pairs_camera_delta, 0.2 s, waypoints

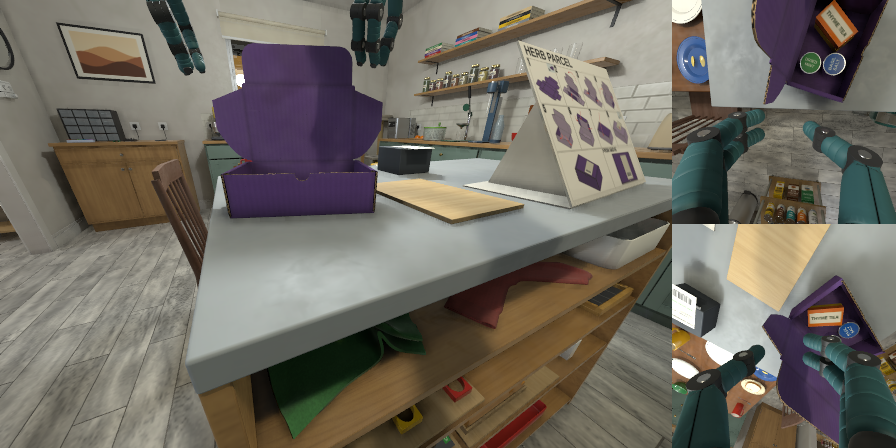R 64 -268 353, -7 78 62, -52 50 -69, 42, tips 0 -30 146, 12 29 147, -12 29 147. L -218 -240 328, 13 80 59, 37 51 -78, 42, tips 0 30 145, 12 -29 147, -12 -29 146. Base. Camera 250, 0 -92 -38

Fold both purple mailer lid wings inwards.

R: position x=+11 y=-15 z=+1 rotation rx=+0.0 ry=-12.4 rz=-8.5 grip=+1 thumb thumb_x=+0 thumb_y=+0 thumb_z=+0 index index_x=+0 index_y=+0 index_z=+0 middle middle_x=+0 middle_y=+0 middle_z=+0 | L: position x=+6 y=-6 z=+8 rotation rx=+1.0 ry=+4.6 rz=+3.0 grip=+1 thumb thumb_x=+0 thumb_y=+1 thumb_z=+0 index index_x=+0 index_y=+0 index_z=+0 middle middle_x=+0 middle_y=+0 middle_z=+0 | base forward=+0 left=+0 turn_left=+0.0
